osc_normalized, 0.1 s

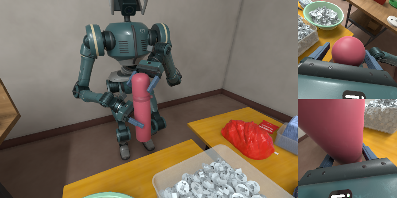R 463 -81 135, 59 69 -41, 76 -65 0, 76. L 465 -96 314, 37 -71 -61, -88 -47 1, 104. Camera 978 -264 527, -82 34 -45, 39 92 -3

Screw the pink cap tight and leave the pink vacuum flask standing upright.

[0.000, 0.000, 0.000, 0.000, 0.000, 0.000, -0.20, -0.004, 0.010, 0.018, 0.076, 0.045, 0.032, -0.90]
